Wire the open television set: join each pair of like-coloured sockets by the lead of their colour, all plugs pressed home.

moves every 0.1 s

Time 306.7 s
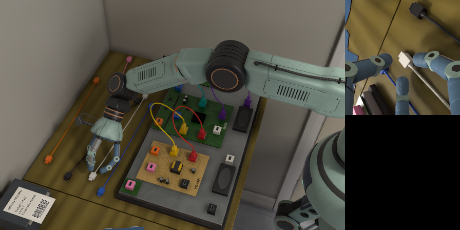C550 R446765419467562429526578556031t500477647i521512647m480512647e539683440

hold
R500501501500500500500
R500501500
hold
hold
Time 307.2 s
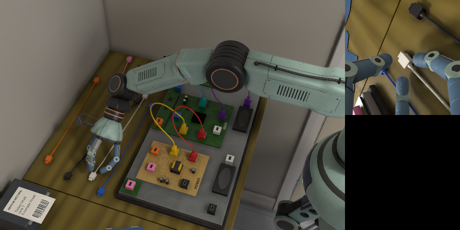C550 R446766419466562429526579556031t500477647i521512647m480512647e539684441

R500504499t500505500i494497500m505497500
R499508499
R499509499t500505500
R500508500t500505500i494497499m505497500
R500507500t500505500i494497500m505498500
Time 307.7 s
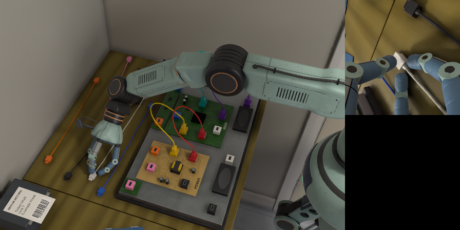C550 R446769419466562429526579556016t500484647i514506646m485506646e539687440

R500507500t500505500m505499500
R500506499t500505500i495500500m505500500
R500506499t500505500i495500500m505501501
Rt500505500i495501501m504502501
R500505499t500500499i495501501m500505501
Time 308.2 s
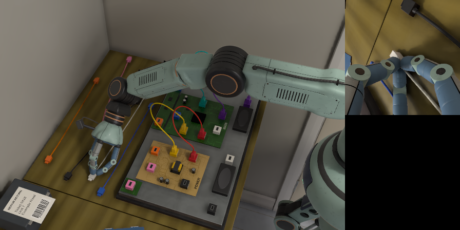C550 R446770419466562429526579556004t500489648i508501647m490501646e539688441

Rt500507497i493500497m507501497
Rt500509496i492499495m509500496
Ri492500496
R500504499m509500497
R500501499
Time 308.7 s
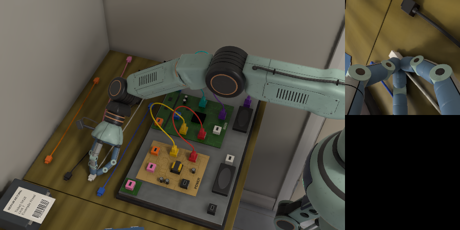C550 R446770419466562429526579556002t500490647i508501646m491501646e539688441

R500498499
R500495499
R500491499
R500485500
R500481500
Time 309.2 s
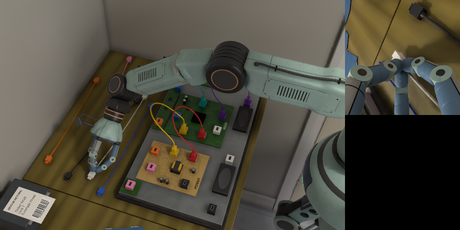C550 R446765419466562429526579556000t500493646i507503647m492503646e539684440

R500475500
R500471500
R500469500
R501469500
R500468500
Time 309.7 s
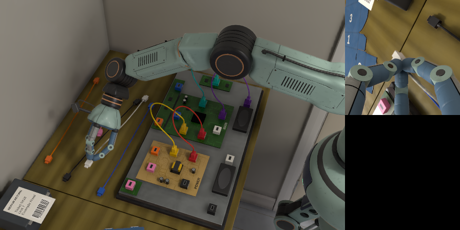C550 R446749419466562429526578556000t500493646i507503647m492503646e541671440

R500468500
R500469500
R500471500
R500482500
hold
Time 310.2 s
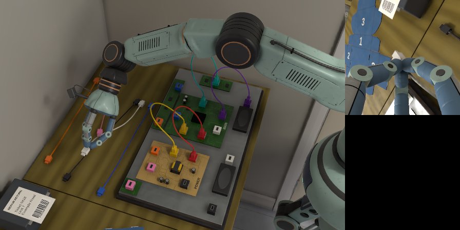C550 R446735419466562429526578556000t500493646i507503647m492503646e543662439

hold
hold
B496500500
B484500500
B468500500
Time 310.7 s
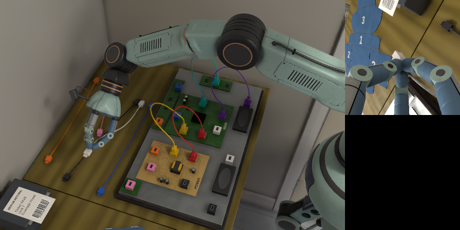C550 R447736418467562429527578556000t500493646i507503647m492503646e545662438

B455501500
R504496498500500501500 B449501501
B450501501
B459500500
B473500500
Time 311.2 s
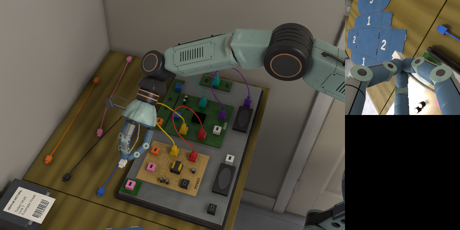C550 R474735408466562429526579556000t500493646i507503647m492503646e569662430

hold
hold
hold
hold
hold
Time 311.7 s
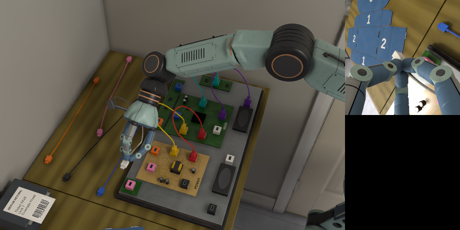C550 R474736408467562429526579556000t500493646i507503647m492503646e571662429

hold
hold
R500498500501500500500
R502485501507499503500
R505472502514497506500
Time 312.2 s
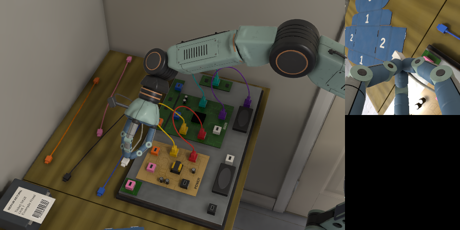C550 R474731409465565433523575562000t500493646i507503647m492503646e572658428

R515467507520495508500
R525471513525493508500
R533477519528492508500
R538485522529490507500
R540490523528489505500
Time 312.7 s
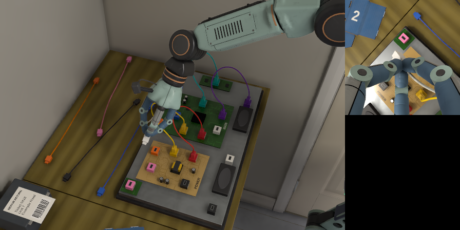C550 R490719419460584464502540592000t500493646i507503647m492503646e588629421

R540492523528488505500
R540494524527487505500
R540495524527485505500
R540497524526484504500
R540498524526484503500
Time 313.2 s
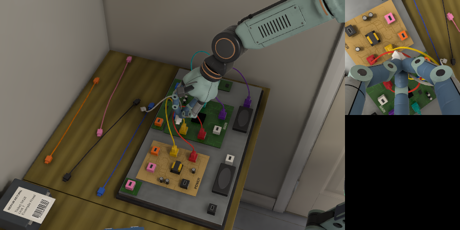C550 R511717433456590497475491596000t500493646i507503647m492503646e606612416

R541500525526483502500
R542503526525482502500
R542508526524482501500
R542515526523481499500
R535527522520478497500
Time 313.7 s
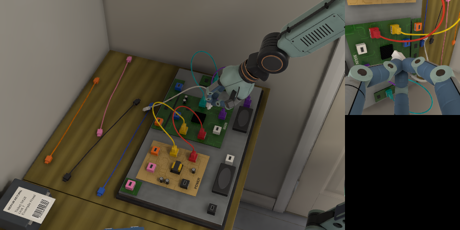C550 R531720446450585518449454573000t500493646i507503647m492503646e620604414

R528538518518476496500
R518545513515475496500
R510547508512476497500
R505544504508481497500
R503535501504487498500
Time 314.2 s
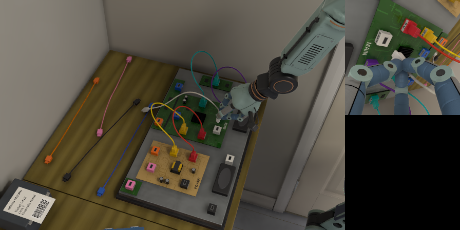C550 R540745452447583517422444528000t500493646i507503647m492503646e608613424

R501520500501493499500
hold
R501500500
hold
hold
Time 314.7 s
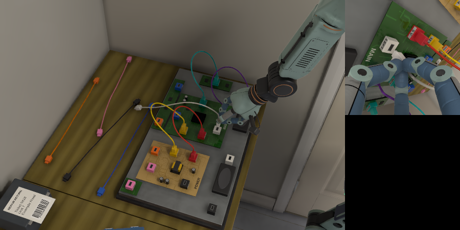C550 R540748452446583515421444525000t500493646i507503647m492503646e605616426

hold
hold
hold
hold
R500501500
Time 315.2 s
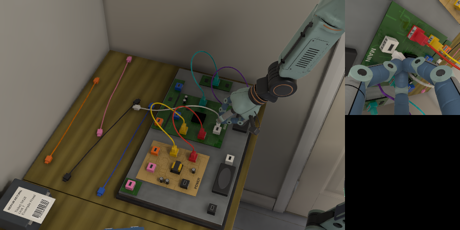C550 R540748452446583515421444525000t500493646i507503647m492503646e605616426

R500504499502499503500
R500508499503499505500
R500508500502499503500
R500506501
R500504501
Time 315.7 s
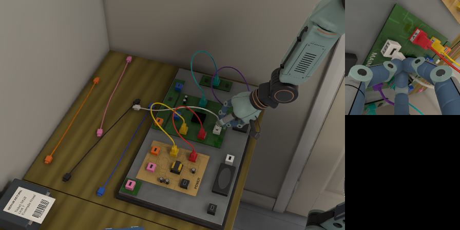C550 R540752452443580516423440523000t500493646i507503647m492503646e602619428

R500503500
R500503500
R501504500
R501506500
R502507499
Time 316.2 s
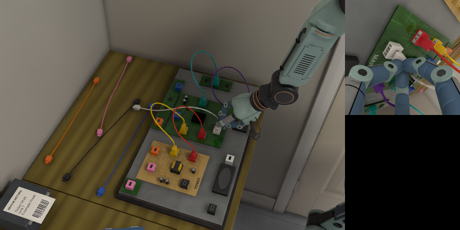C550 R540753452442580517423440522000t500493646i507504647m492504646e601620429

R502509499t500504498
R502510499
R502511499
R502512499
hold
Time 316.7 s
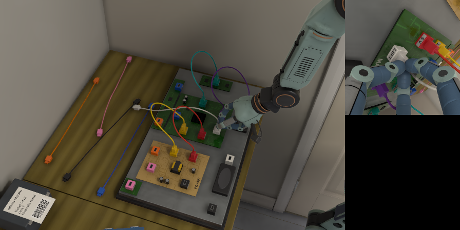C550 R541755452441579517424439522002t500495645i508507648m491507647e599621429

hold
hold
R499505500
R498502500
R498499501
R498498501
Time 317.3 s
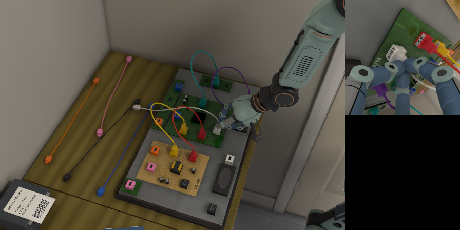C550 R541754452442580517423440522000t500495645i508505647m492505646e600621429

R498497500
R498497500
hold
Rt500504498i492495495m508496496
Rt500505497i490495494m509495495
R500499500t500506497i489494493m510495494
Rm510495494
R500499500t500501498i495497495m505498496
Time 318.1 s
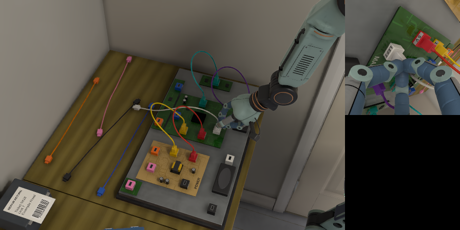C550 R540754452443580516423440523000t500494645i506503647m493503646e600620429

Rt500491500i506503498m495504499
Rt500484501i513508500m488508500
Rt500485502i514509501m486509501
Ri510506502m489507502
Rm495503501
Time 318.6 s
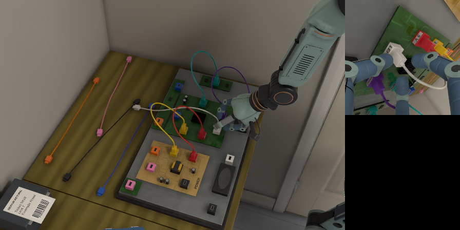C550 R540753452443580516423440523030t500477647i520511646m480511646e600620429

hold
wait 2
R502498499
R511486497501501501500
R520472494501502502500
R523461493499508504500
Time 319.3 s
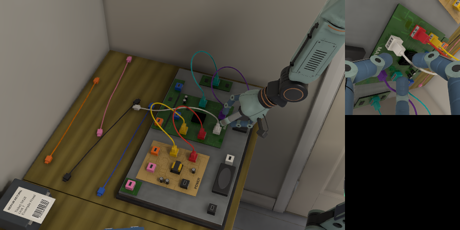C550 R546745450441579519425438524031t500477647i520511647m479512647e606615426

R519457495497515506500
R503461500495520509500
R486468506493524511500
R472479512491526511500
R465487516489526511500
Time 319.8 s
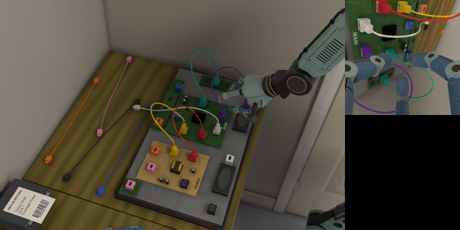C550 R543728452439572533451433555031t500477647i520511647m479512646e619605416

R463493516488525511500
R464495516488524511500
R465496516487524511500
R465496515486523511500
R466497515486523512500
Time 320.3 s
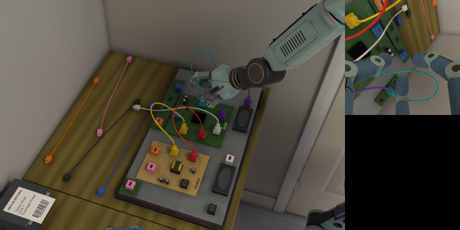C550 R521725462442569543501448585031t500477647i520511647m479512646e609611418

R467498515486523513500
R467499515486522513500
R467499514485522513500
R468500514485521513500
R468502514484520514500
